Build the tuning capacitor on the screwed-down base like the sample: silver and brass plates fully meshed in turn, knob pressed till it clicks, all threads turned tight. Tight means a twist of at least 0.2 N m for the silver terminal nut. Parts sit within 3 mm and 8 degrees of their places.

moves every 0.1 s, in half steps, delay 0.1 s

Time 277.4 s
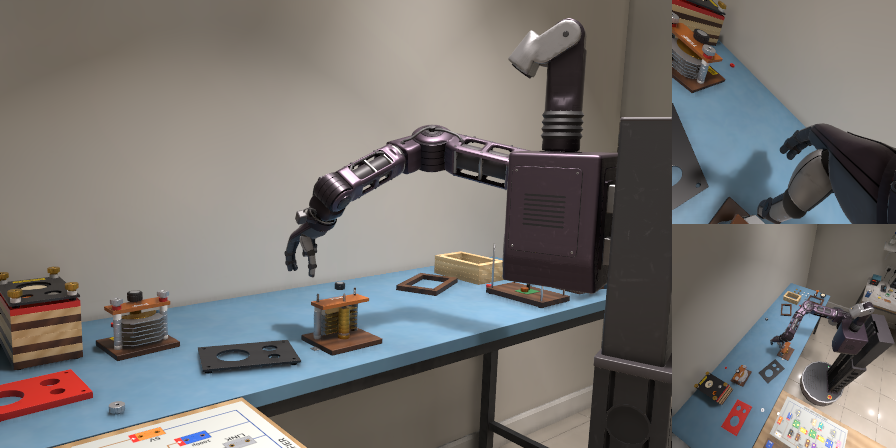C509 R474574580501600500436500577059t513504604i520575605m505575605r492533555l482533550e544508595

B562514522
B564514523
B566515523
B566515523
B565514522
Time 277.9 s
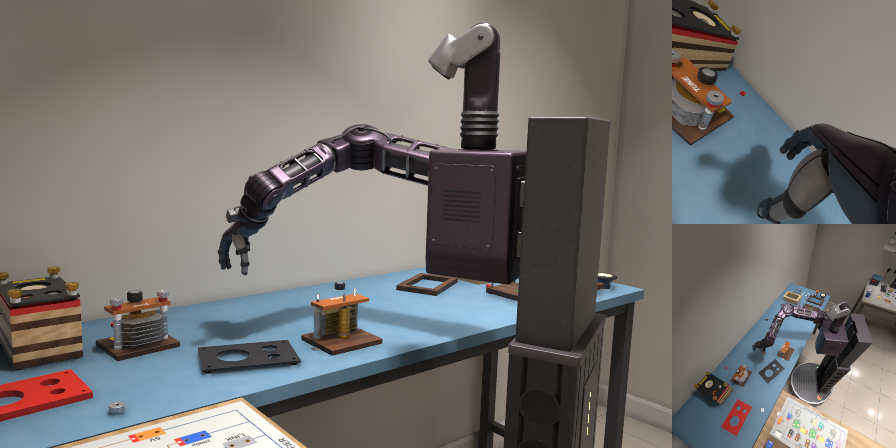C509 R435575582501600500430500572059t513504604i520575605m505575605r492533555l482533550e504508603

B563514522
B559513521
B555512519
B550511517
B543509515
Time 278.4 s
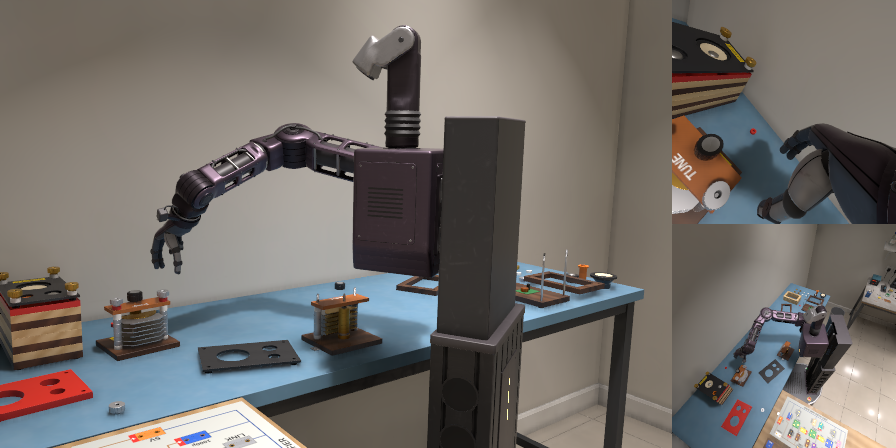C509 R400575581501600500425501566059t513504604i520575605m505575605r492533555l482533550e468508607

B536508513
B528506510
B520504506
B511502503
hold
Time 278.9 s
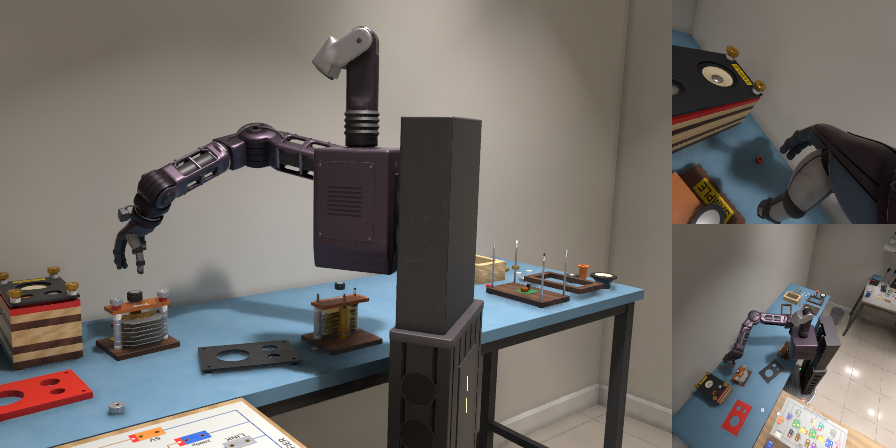C509 R385575580501600501423501564059t513504604i520575605m505575605r492533555l482533550e452508608

hold
hold
hold
hold
R487518512500484500500t500511500i500488500m500489500
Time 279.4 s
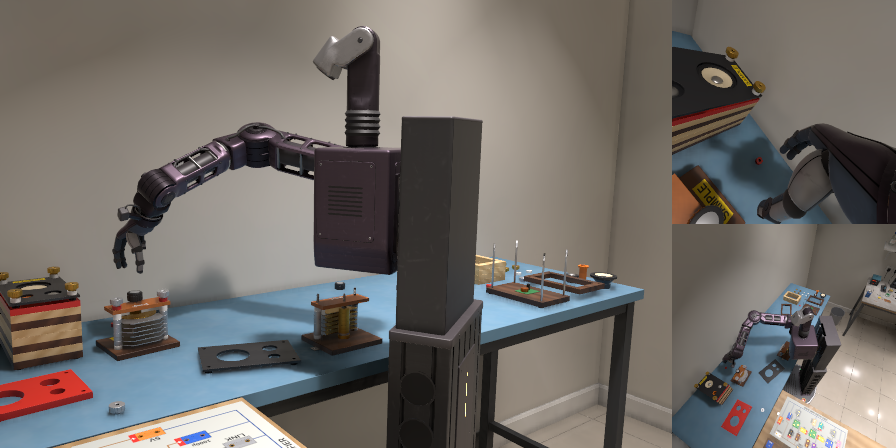C509 R386575580501600500423500564059t513504604i520575605m505575605r492533555l482533550e452508608

R472538526500466500500t500512500i500487500m500488500
R454560545498448501500t500511500m500488500
R443574557498434501500i500497500m500497500
R442580563499432502500t502523494i499489498m499489497r500501498l500500498e507572525
R449572557499438502500t500506499i500497500m500496499r500501500l500500499
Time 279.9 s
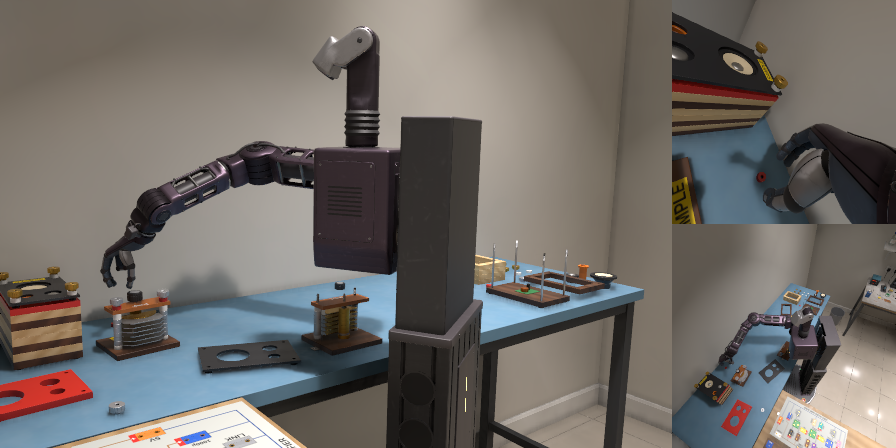C509 R374591592502600500402502522029t513519604i519561605m505562605r492534555l482533550e453523615

R464558543501454504500t500498500i500501500m500500501r500500501l501500500
R478546527501472504500i501505501
R489528513501486502500m500503501l500500501
hold
hold
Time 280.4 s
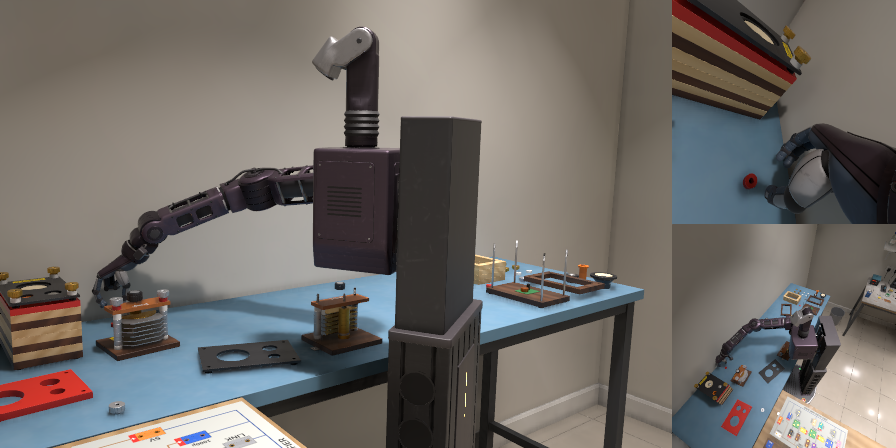C509 R368601599501600500400501498031t513518604i520561605m505561605r492534556l482533550e453535613

R501498498
hold
hold
R505514488
R509530481
R511538478
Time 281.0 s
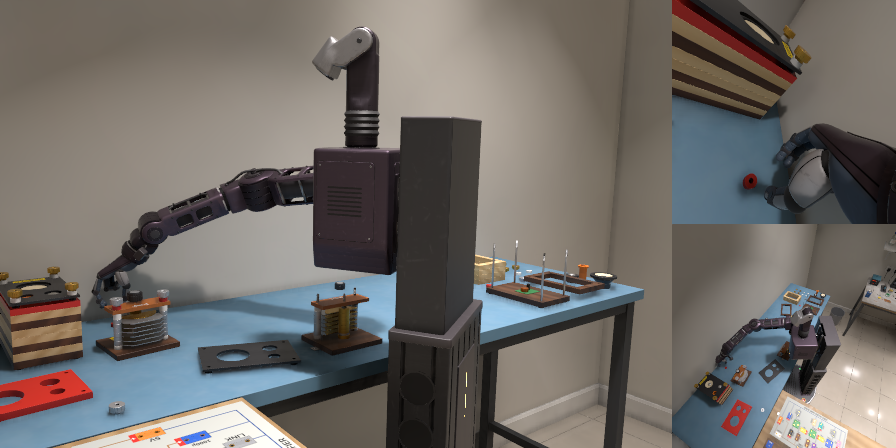C509 R369603597500600500400500498031t513518604i520561605m505561605r492534556l482533550e453536613

R508536483
R506532490
R503526495501500502500
hold
R501504498
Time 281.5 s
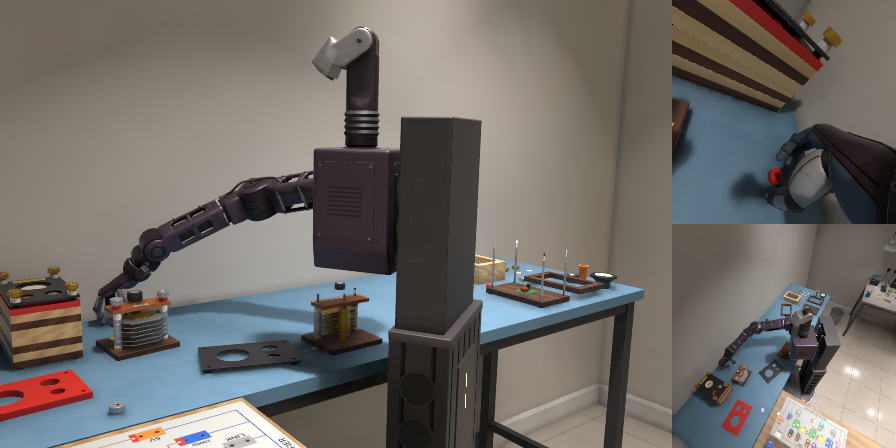C509 R370611595500600500400500498031t513517604i520561605m505561605r492534556l482533550e453541611

hold
hold
Rt500504500i500495500m500495500
hold
hold
Rt500504500i500495500m500495500
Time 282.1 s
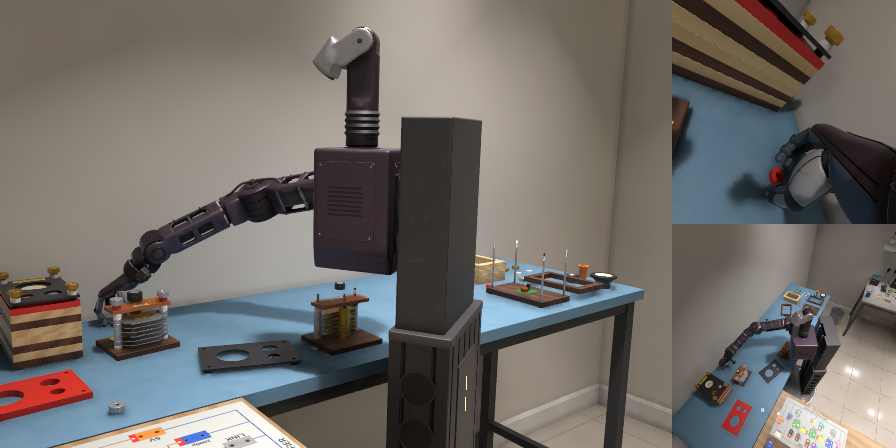C509 R370611595500600500400500498025t513520604i520557605m505557605r492534556l482533550e453541611

Ri500495500m500495500
Rt500504500i500495500m500495500
Rt500504500i500495500m500495500
Rt500504500i500495500m500495500
Rt500505500i500495500m500495500
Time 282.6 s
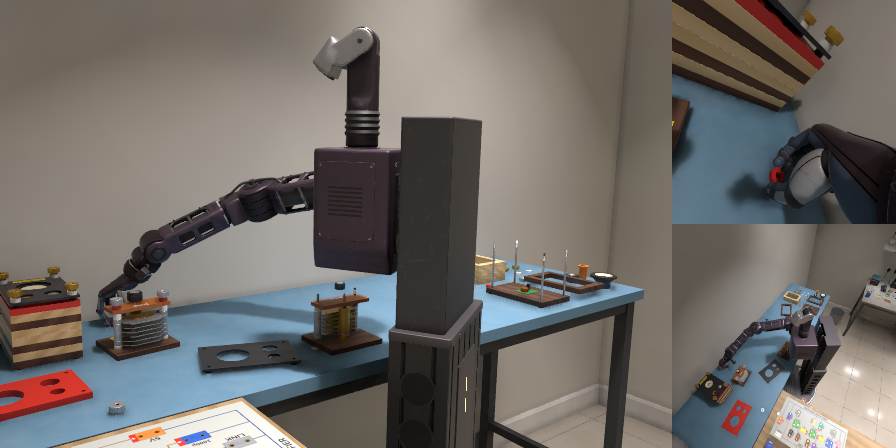C509 R370611595500600500400500498015t513523604i520551606m505550605r492534556l482533550e453541611

Rt500505500i500494500m500495500
Rt500501500i500494500m500501500
Rt500505499i499498499m500498499
Rt500511497i498497498m500496498r500500498l500500498
Rt501516495i498495497m500493497l501500498
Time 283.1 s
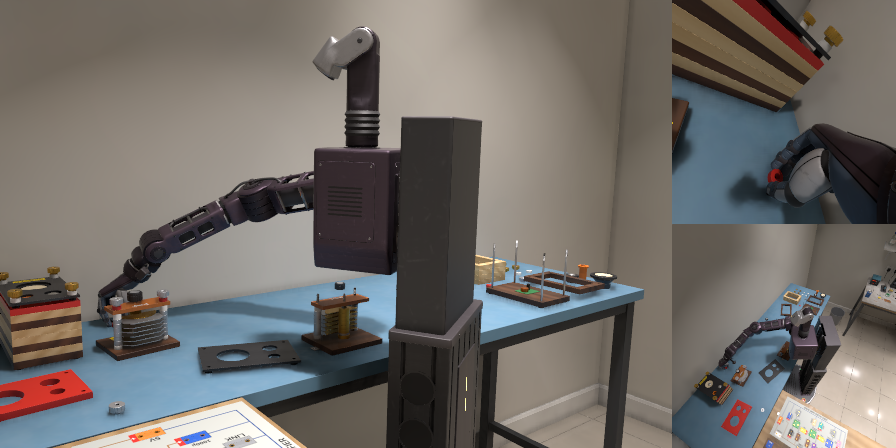C509 R370611595500600500400500498012t512523605i520548606m505548605r492534555l482533550e453541611

Rt502516495r500500497
Ri499492497m499493497l501501498
Rr500500498
Rr500500498l500500498
Rr500500498l500500498
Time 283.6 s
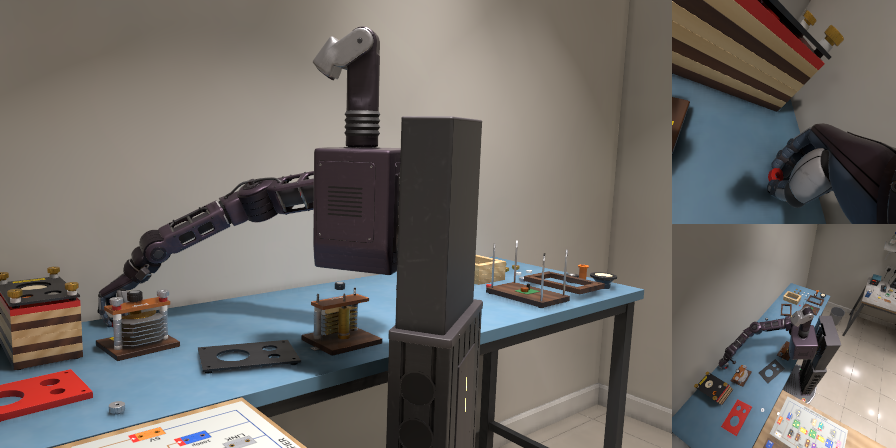C509 R370611595500600500400500498010t513525604i520548605m505547605r492534552l483533547e453541611

Rt501512497i499495498l501499500
hold
hold
Rl501499501
hold
Rt501510497l501499501
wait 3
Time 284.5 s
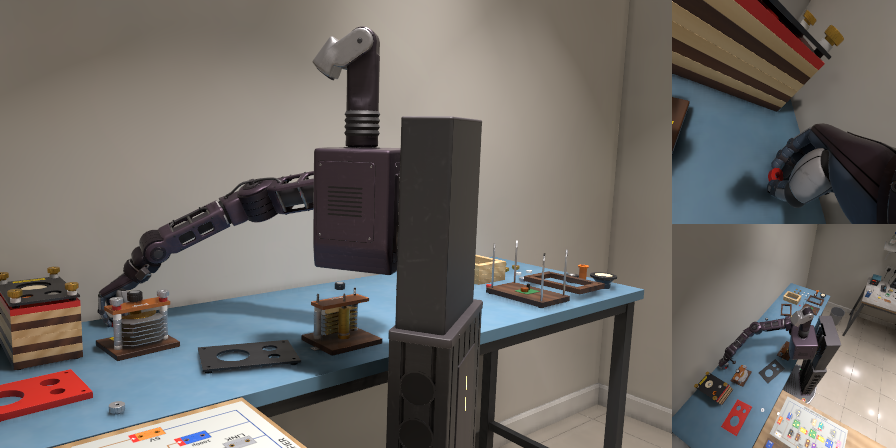C509 R370611595500600500400500498011t513524604i521548605m505547605r492533551l484531547e453541611

hold
R501488498
R505472495500498500500
R514448484500494500500e502452524
R529432469500488500500e507436533
R547416452500480500500e518424543
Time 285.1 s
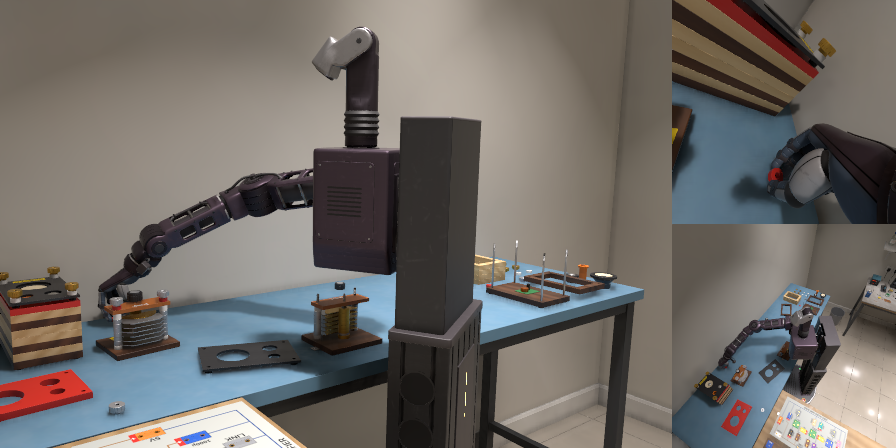C509 R372604593500600500400500495011t513524604i521548605m505547605r492533551l484531547e454532616

R562406438500472500500e524420543
R571402433500470500500e527424538
R575404432499468498500e529426531
R578424435499468498500e527438524
R582446436499466498500
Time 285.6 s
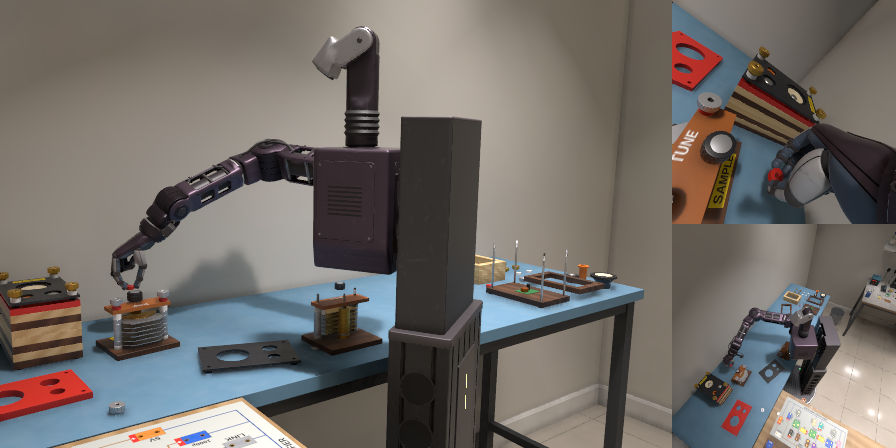C509 R388580577499600500404499471011t513524604i521548605m505547605r492533551l484531547e461512625

R596472433499460498500
R610490431499456498500
R619498435500454500500e519488518
R619500441500454500500e519486518
R598502457499462498500
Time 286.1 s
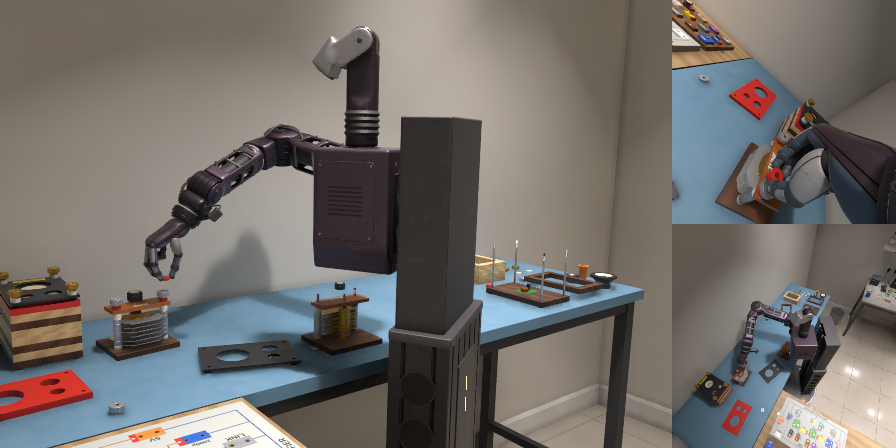C509 R415575561499600500421499438011t513524604i521548605m505547605r492533551l484531547e466508630

R573502470499472498500
R539502483499484498500
hold
hold
hold
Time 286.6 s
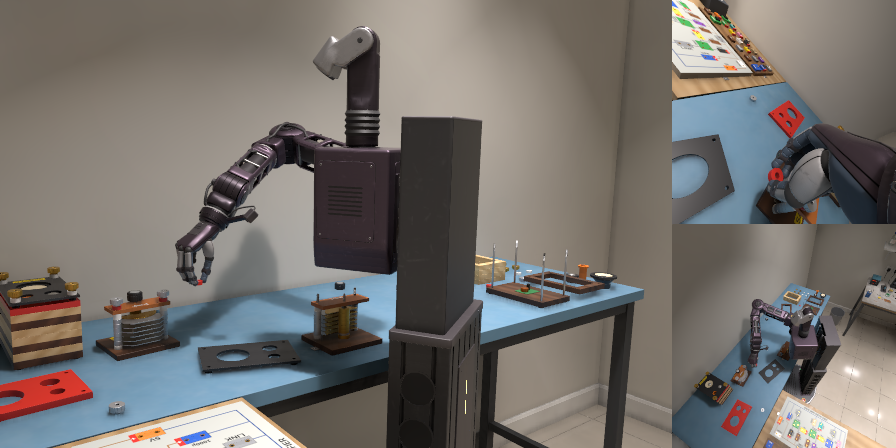C509 R428576556499600500433499426011t513524604i521548605m505547605r492533551l484531547e468508632

hold
R501498498
B497498500
B491492501
B481484501
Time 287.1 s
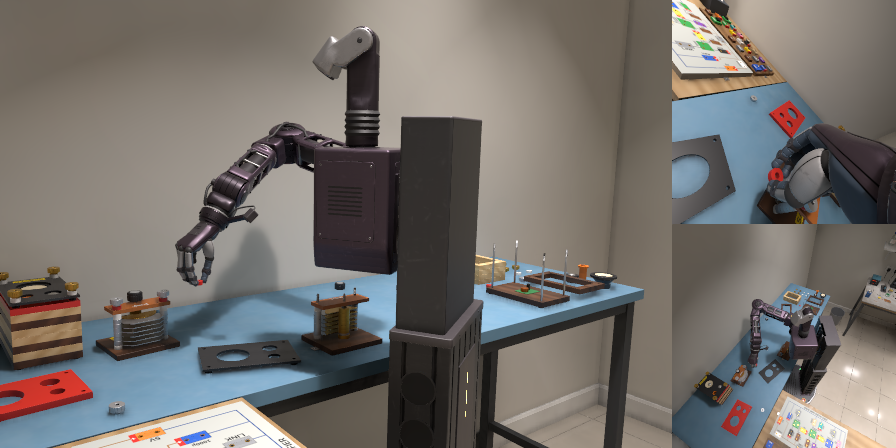C509 R429576557500600500433500426011t513524604i521548605m505547605r492533551l484531547e470507632

B471475502
B463469502
B456463502
B452460502
B451458503
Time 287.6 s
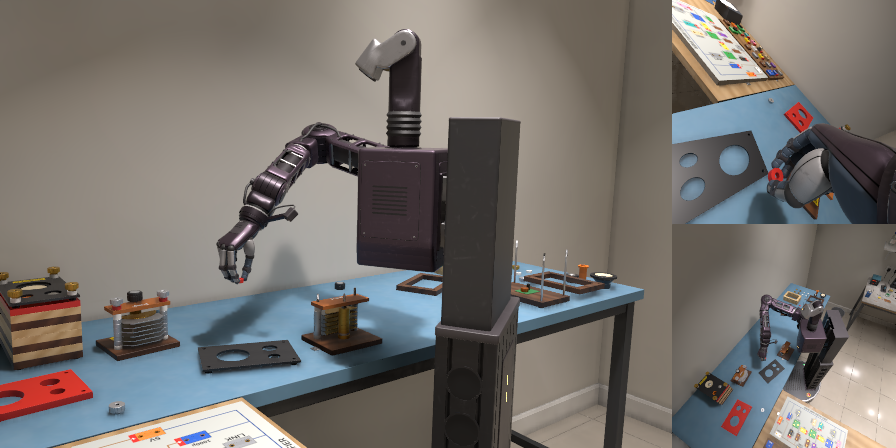C509 R455575564500600500434500425011t513524604i521548605m505547605r492533551l484531547e494507639

B452458503
B455461503
B460466503
B467472502
B475480501
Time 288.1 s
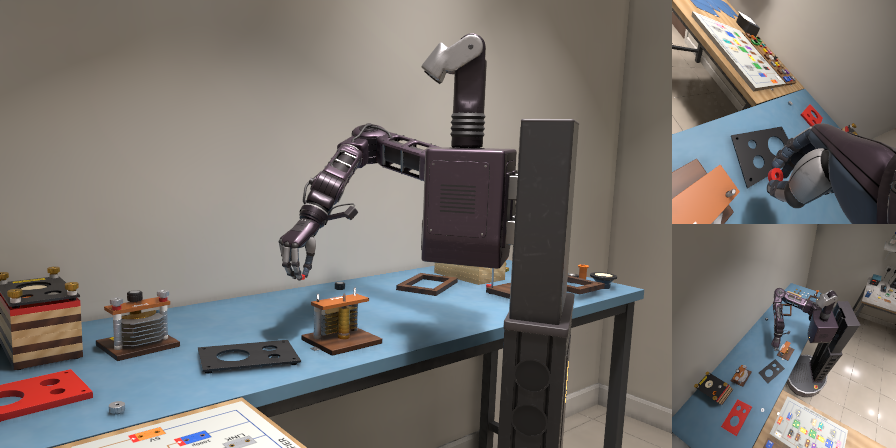C509 R484575572499600500435499424011t513524604i521548605m505547605r492533551l484531547e521507647

B485488501
hold
hold
hold
hold
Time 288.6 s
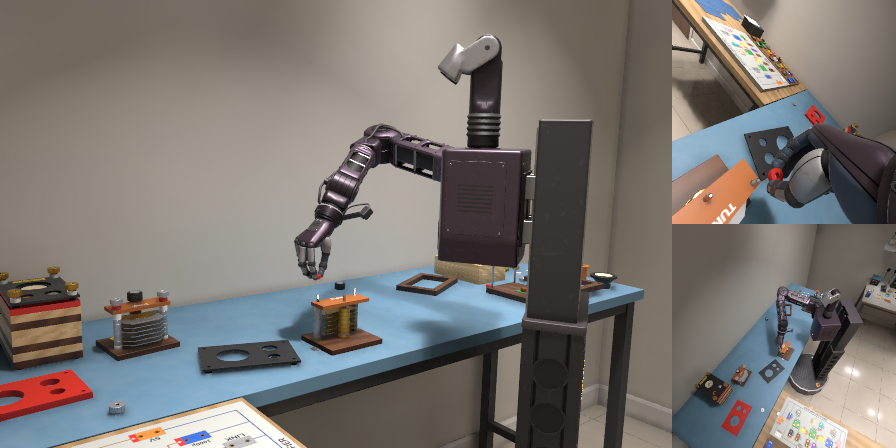C509 R487576573500600500435500424011t513524604i521548605m505547605r492533551l484531547e526507649

hold
hold
hold
hold
R504510499
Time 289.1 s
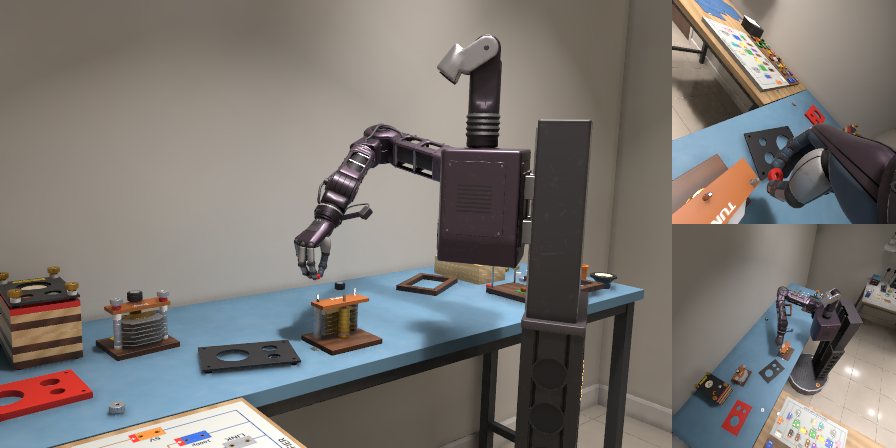C509 R487575573500600500435499424011t513524604i521548605m505547605r492533551l484531547e526507649

R510520498
R510524498
R506522499
R502514500
R501506498
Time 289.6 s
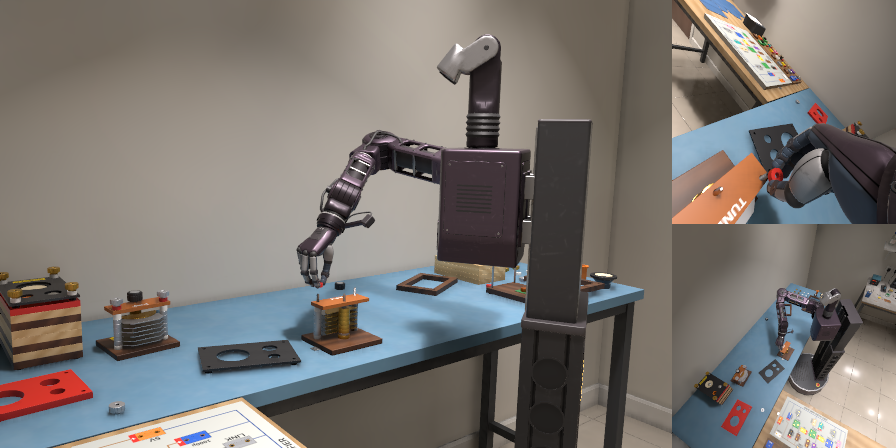C509 R489580573500600500435500424011t513524604i521548605m505547605r492533551l484531547e526512650

hold
hold
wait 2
R499500496
hold
R499500496
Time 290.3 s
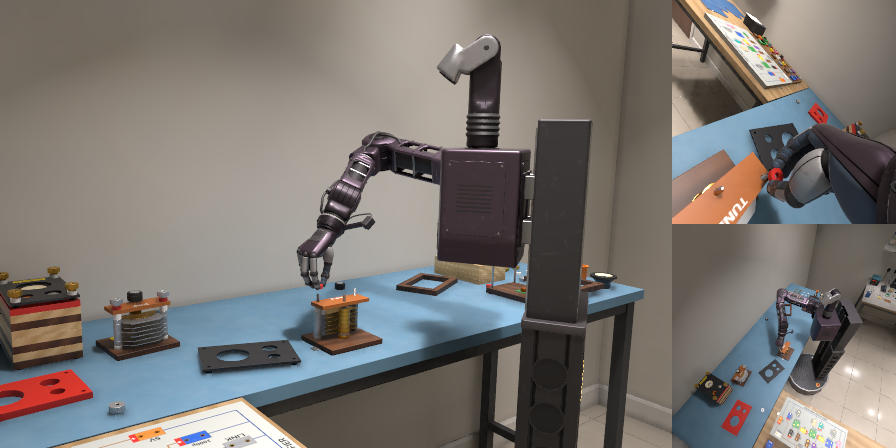C509 R489581573500600500435500424011t513524604i521548605m505547605r492533551l484531547e525512650

hold
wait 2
R500506492502500500500
R499512488
R500516490
R499520496
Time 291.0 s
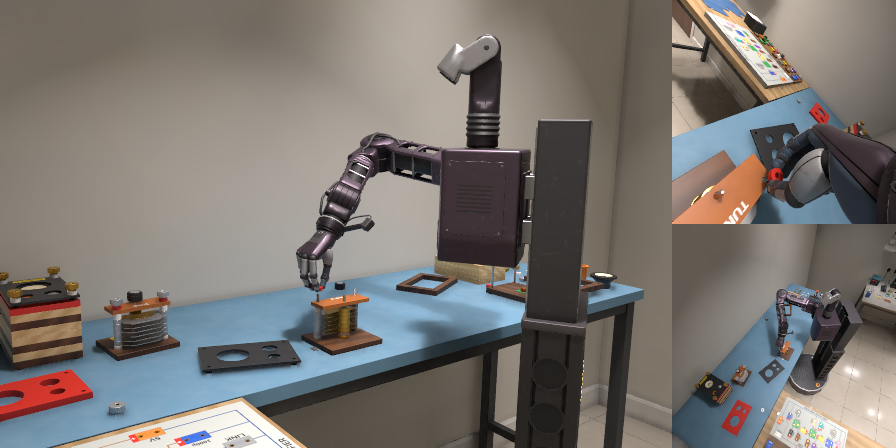C509 R489582572500600500435500424011t513524604i521548605m505547605r492533551l484531547e524514648

R501524498
R501526498
R500518498
R500506498
hold
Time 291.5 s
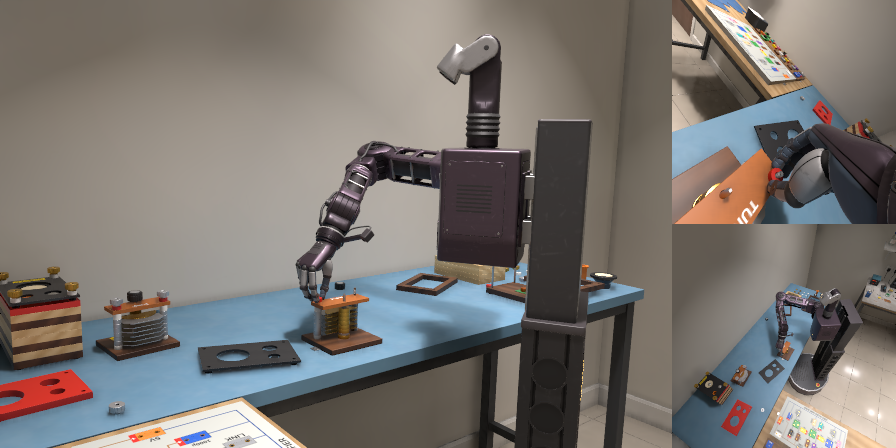C509 R488588572500600500435500424011t513524604i521548605m505547605r492533551l484531547e523518648

hold
hold
Rt500506499i499497499m500497499l500499501
R501502498t500501500i500499500m500499500l500500501
Rt500498500i500502500m500502500l500501500
Rt500496500i500504500m500504500l500501500
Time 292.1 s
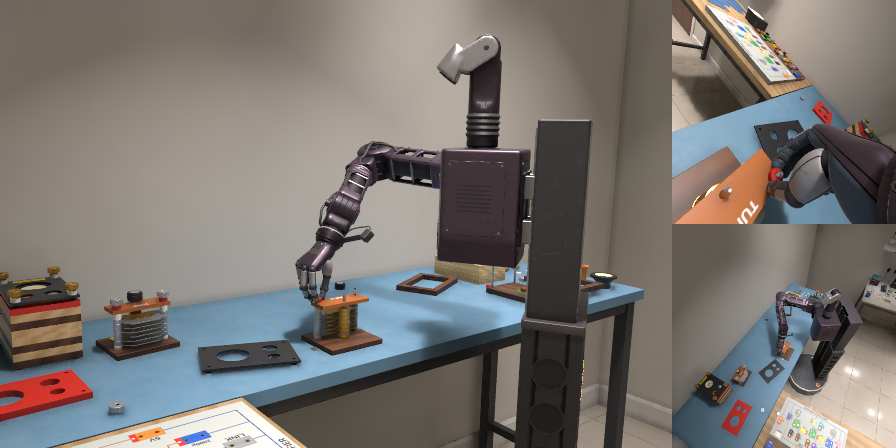C509 R489588571500600500435500424012t513523605i521548605m505547605r492533551l483531548e523519648

Rt500491500i501512500m500513500r500500501
Rt500490500i501514500m500516500r500500502l500500501
Rt500490500i499513500m500511500l500501502
Rt500492500i499504500m501504500r500500502
Rm501499500
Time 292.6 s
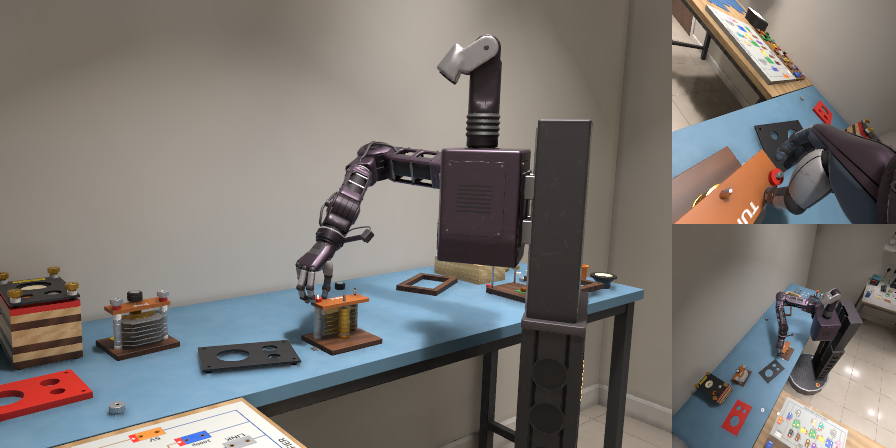C509 R489588571500600500435500424036t513514604i521563605m505562605r492534553l483532549e523519648

Ri499498500r500500502
hold
Rt500499500
R500500498
R500498498
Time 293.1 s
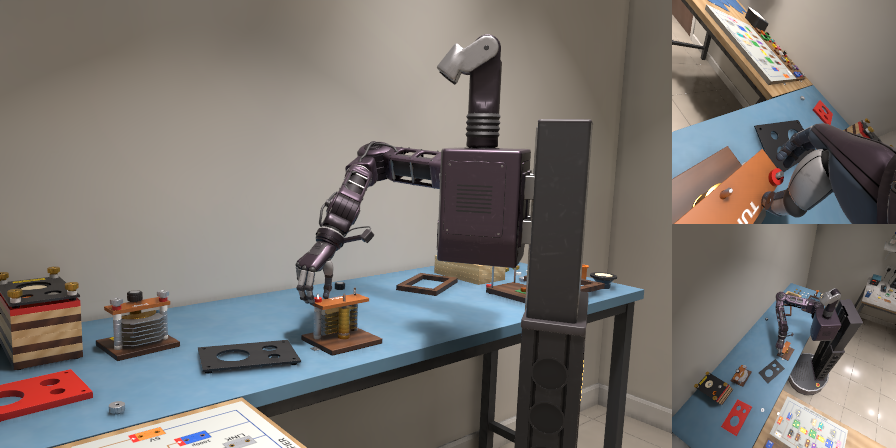C509 R489588571500600501435500424037t513512604i520562605m506561605r492533555l483533550e523519648

R500486498t500501500
R500462498t500503500
R497450505500504500500t500506500e511452501
R490456519502514500500r500500501
R480472544502530500500
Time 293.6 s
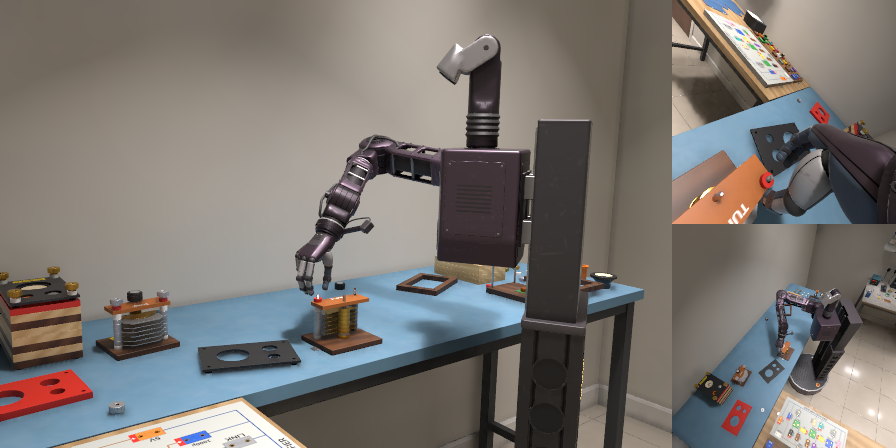C509 R488580573500600501433500426034t513515604i520562605m506561605r492533555l483533550e525511649

R469492574500548500500
R463506600500562500500
R464510614500570500500
R470510621500574502500
R478512625502574501500e548512537
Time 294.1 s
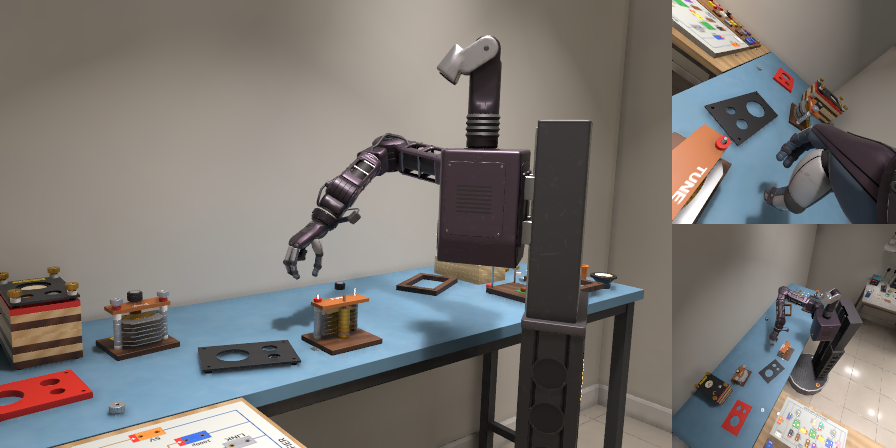C509 R480580596501600500405501467032t513517604i520562605m506561605r492533556l483533550e537515660

R486512627502572500500
R494510627502572500500
R505512627502572500500
R513510629502572501500e547510525
R521510627502570501500e544506520
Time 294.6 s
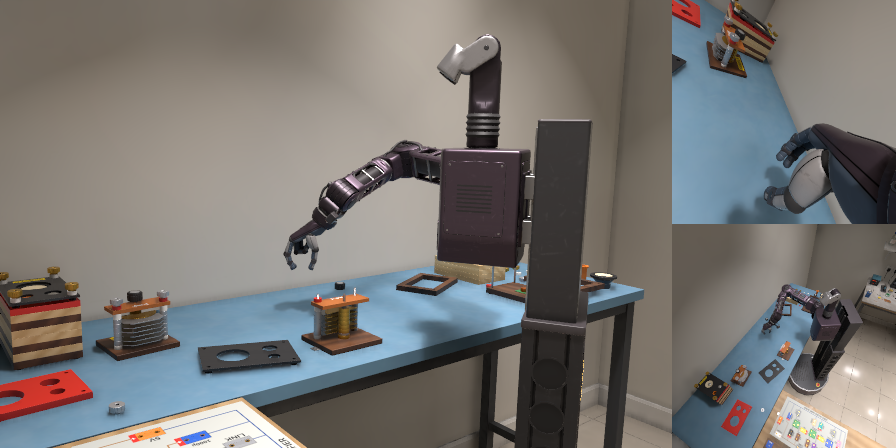C509 R478583630501600500405501532032t513517604i520562605m506561605r492533556l483533550e549519668

R529510625502568500500e546508519
R537510623500568500500e546510518
R544508621500566500500e545508516
R552510617502566500500e547508515
R558510609502564500500e537496509
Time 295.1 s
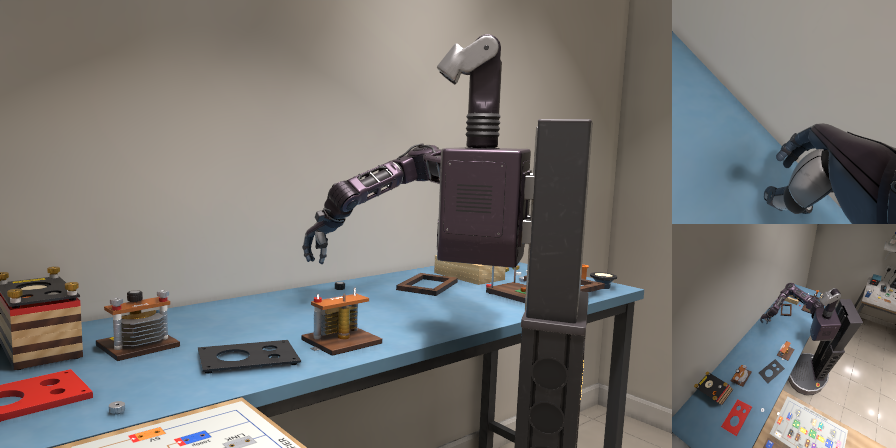C509 R487585664500600499442501581032t513517604i520562605m506561605r492533556l483533550e561521672

R557508595502556500500e531494507
R547504573502544500500e526498506
R531504544502528500500
R515502519502514500500
hold
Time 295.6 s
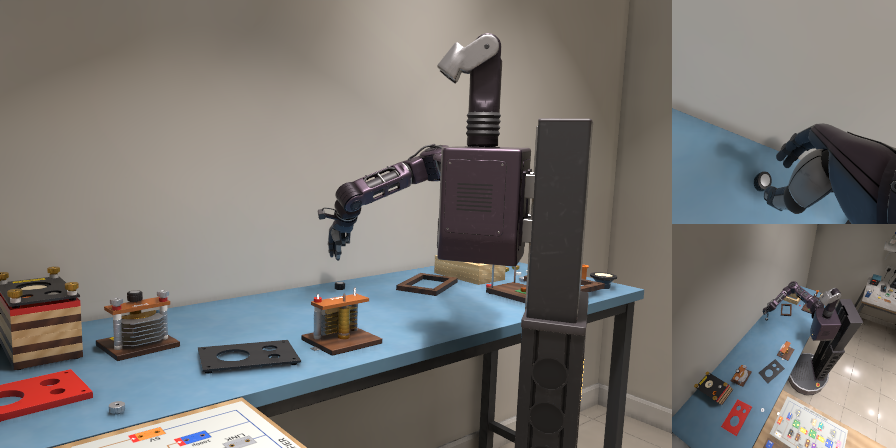C509 R499587683500600500478500598032t513517604i520562605m506561605r492533556l483533550e567520673

hold
hold
hold
B500501498
B501504491
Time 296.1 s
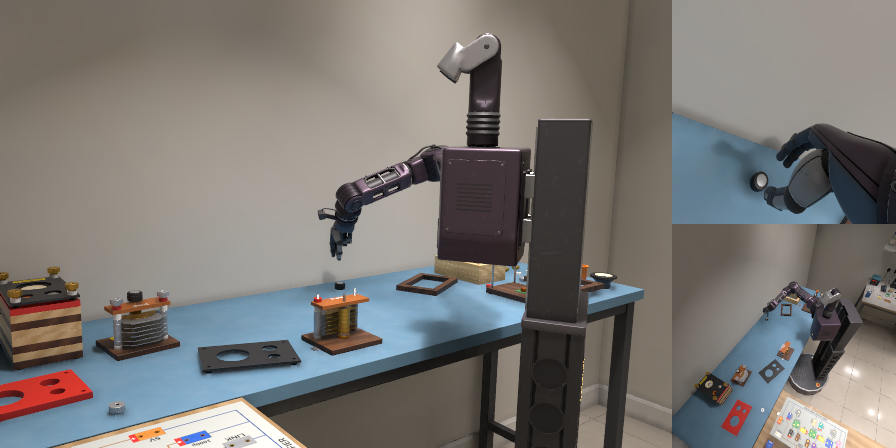C509 R499587683500600500479500598032t513517604i520562605m506561605r492533556l483533550e567520673

B503509479
B505515466
B507520456
B508524447
B510528438
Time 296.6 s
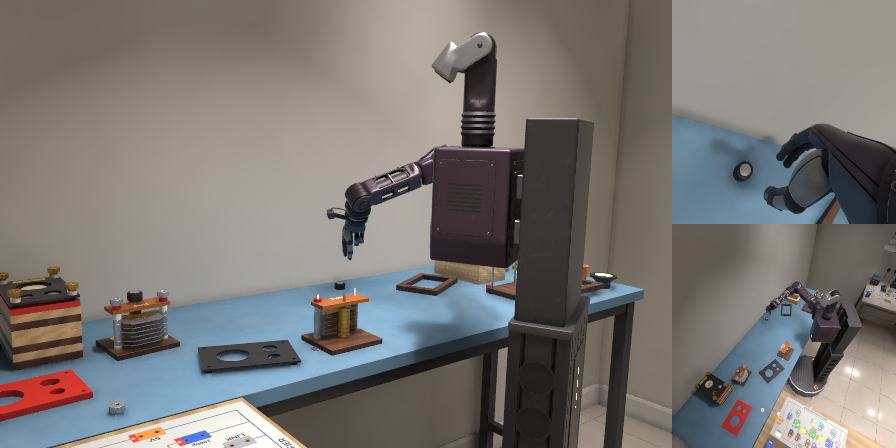C509 R510587687500600500492500600032t513517604i520562605m506561605r492533556l483533550e577520668

B511530430
B512532426
B513534422
B513535420
B513535420
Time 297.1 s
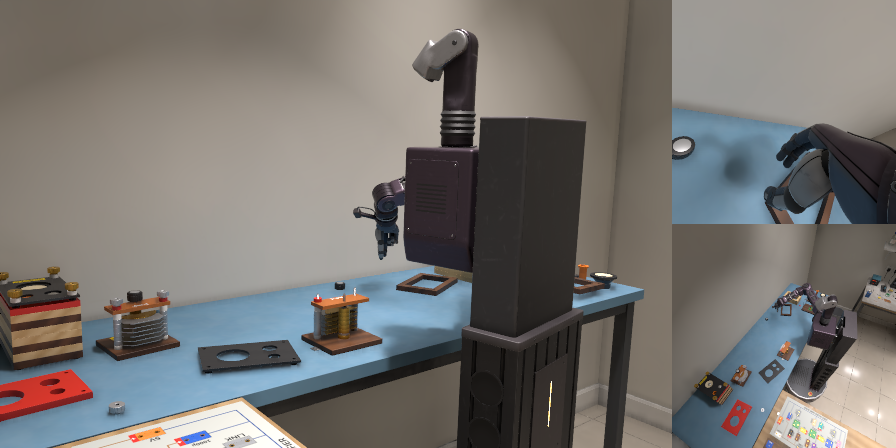C509 R536587688500600500519500598032t513517604i520562605m506561605r492533556l483533550e595520652

B513534422
B512532427
R500500500 B511530432
B509526440
B508522449
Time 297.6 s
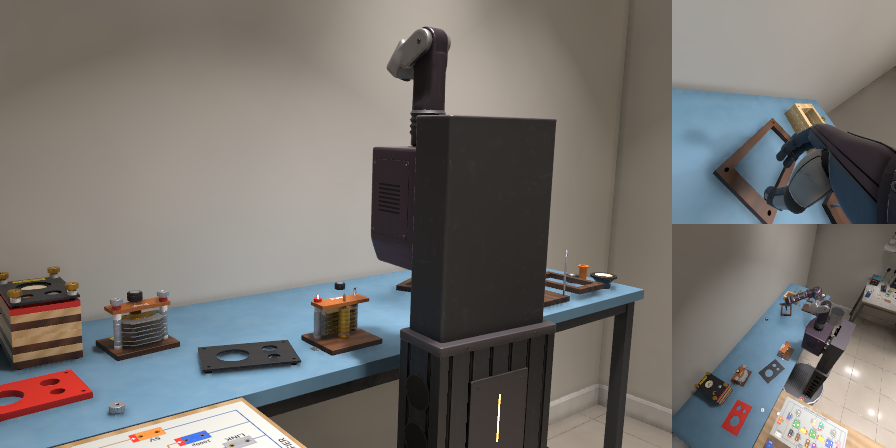C509 R560587683500600500544500590032t513517604i520562605m506561605r492533556l483533550e608520633

B506518458
B505514469
B503509480
hold
hold
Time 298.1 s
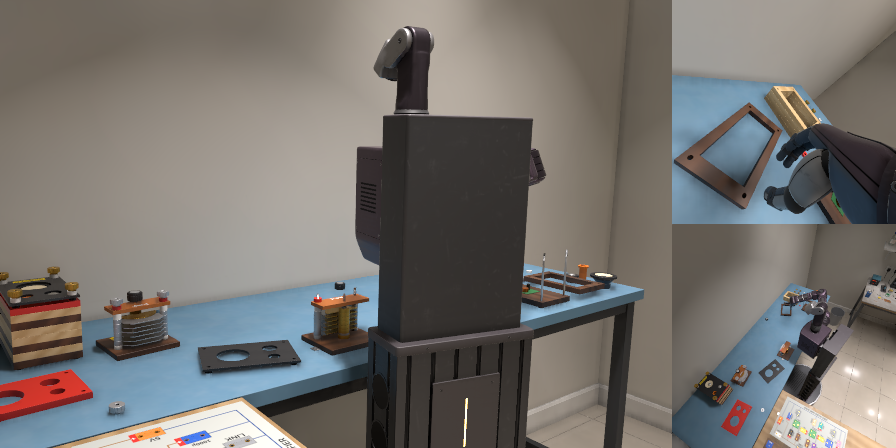C509 R569587680500600500553500585032t513517604i520562605m506561605r492533556l483533550e611520625

hold
hold
hold
R519500514500510500500t500499500
R547502534500522500500t500508499i500496500m500495499r499500499
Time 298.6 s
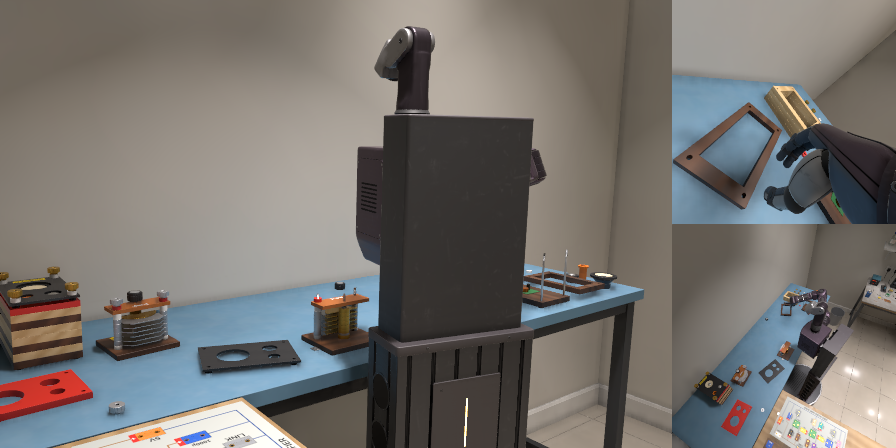C509 R571587681500600500555500583032t513517604i520562605m506561605r492533556l483533550e611521625

R579506551500534500500t500502500i500498500m500499500r499500500
R601506562500542500500t501512498i500494499m500494498r500500499
R614506563501546498500t500498500i501500500m500501500r500501500e492510505
R618506556501546498500i500501500e485506509
R610506546501540498500t499494501r500500501
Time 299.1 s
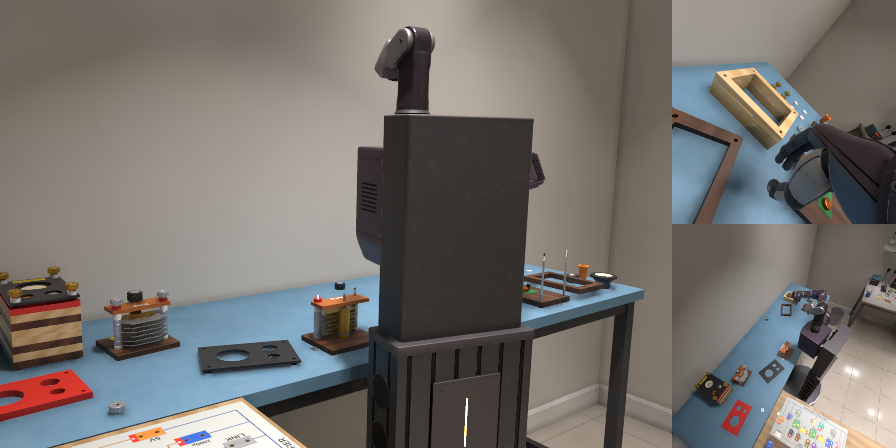C509 R597590696500600499581501558024t513522604i520558605m506558605r492534555l483533550e609523626

R596506535503534499500
R568512523503524499500
R539516510501514498500
R517510503
hold
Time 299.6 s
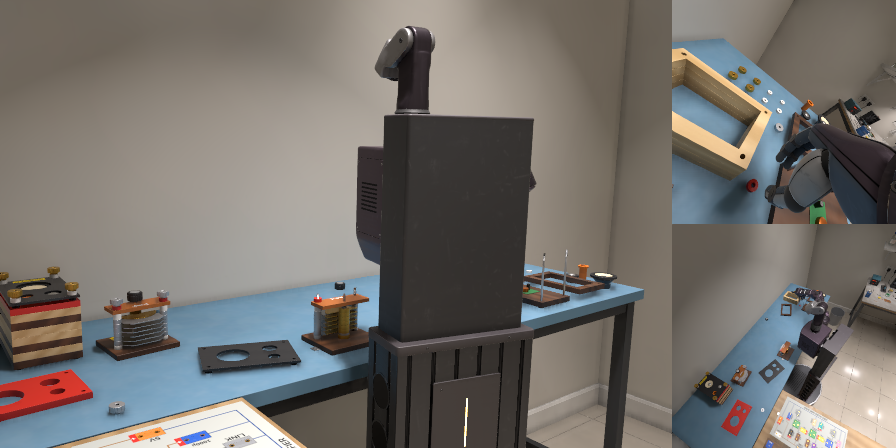C509 R612593702500600499591500542028t513519604i520560605m506559605r492533556l483533550e606527628

hold
hold
hold
R499528497
R500556496
R502570497
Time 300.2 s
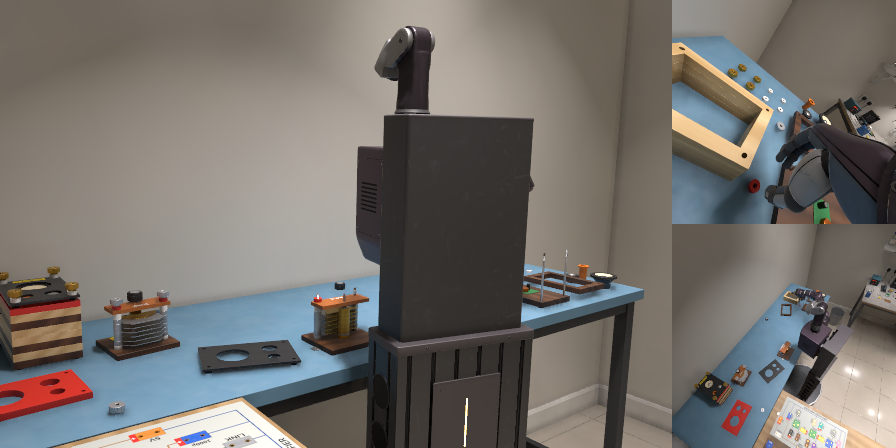C509 R613599702500600500591500542028t513519604i520560605m506559605r492533556l483533550e604530629

R501568498
R499554497
R499536497
R499518497
hold
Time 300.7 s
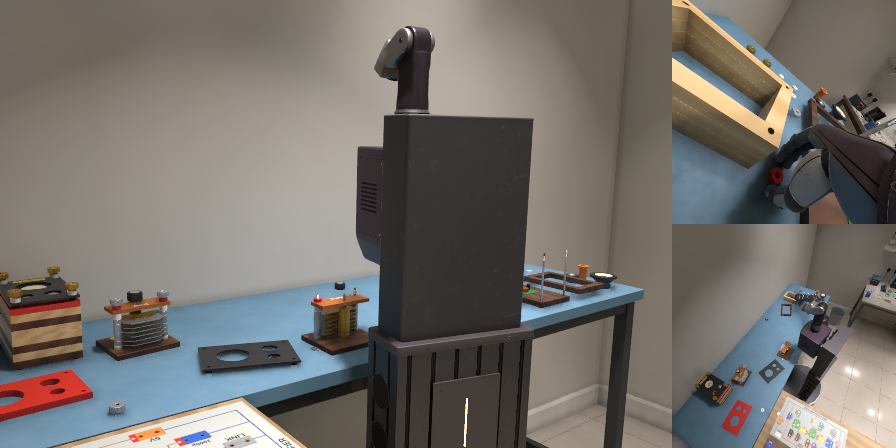C509 R613611702500600500591500542028t512519604i520559605m506559605r492533556l483533550e599538630

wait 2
Rt500505500i500496500m500496500
hold
Rm500496500
Rt500505500i500496500m500496500
Ri500496500m500496500
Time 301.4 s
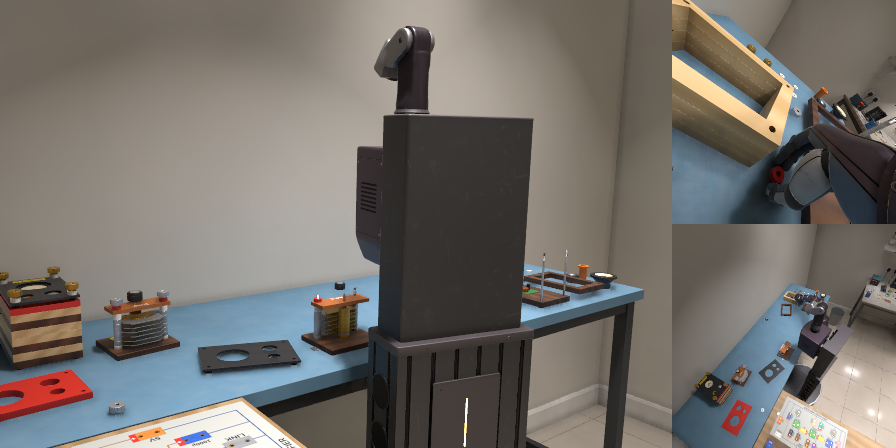C509 R613611702500600500591500542021t512522604i520556605m506555605r492533556l483533550e599538630

Rt500504500i500496500m500496500
Rt500505500i500496500m500496500
Rt500505500i500496500m500496500
Rt500504500i500496500m500495500
Rt500503499i500498500m500499500
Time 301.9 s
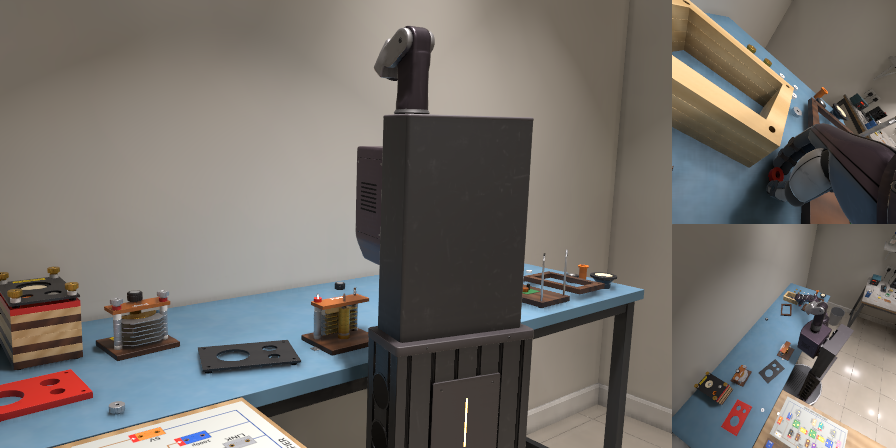C509 R613611702500600500591500542014t512524605i520550605m506550605r492533556l483533550e599538630

Rt501508498i500498499m499498499r500500499
Rt501514496i499496498m499496497r500500498l500500498
Rt501517495i499495498m499494497r500500497
hold
Ri499493498r500500498l501500498
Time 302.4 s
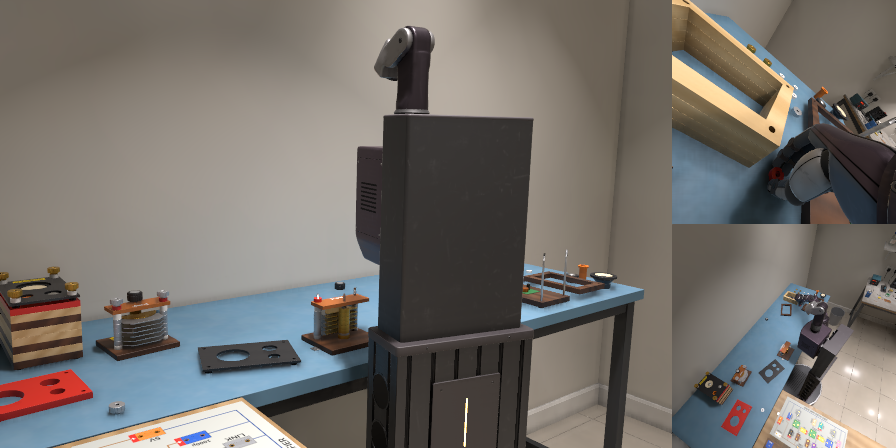C509 R613611702500600500591500542011t513526605i520550605m505549605r492533554l482533548e599538630

Rt501514496r500500498
Rr500500498l501500498
Rr500500498l500500498
hold
Rt501511497r500500498l501499502
Rl501500502
Rl501500502
Rl501499501
hold
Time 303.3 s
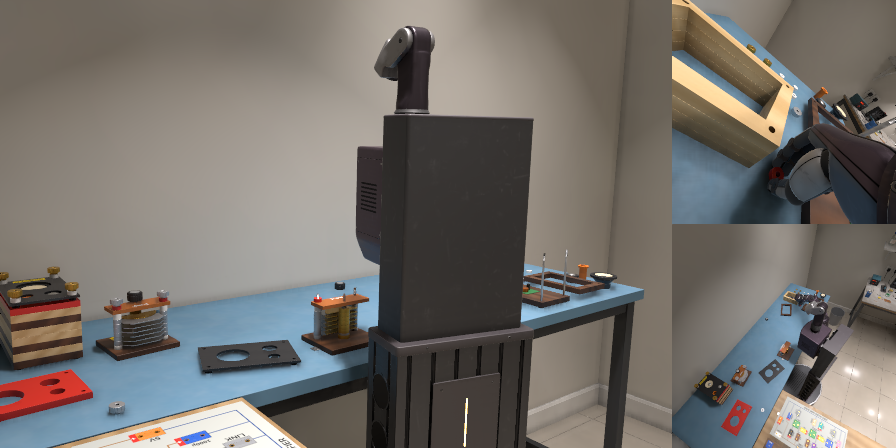C509 R613611702500600500591500542011t513526605i520550605m505549605r492533550l483532547e599538630

Rt500509498l501499501
hold
hold
R499502497500500500500
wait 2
R499488497
